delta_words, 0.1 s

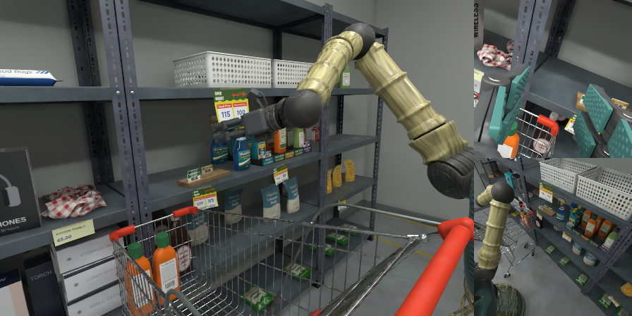R -34 80 746, -80 25 55, 57 0 82, 57. Base. Camera 709, -1 21 98, 100 4 0

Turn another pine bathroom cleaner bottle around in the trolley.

R left 6 down 4 away 2 tipnear 1 tipright 2 B500500500
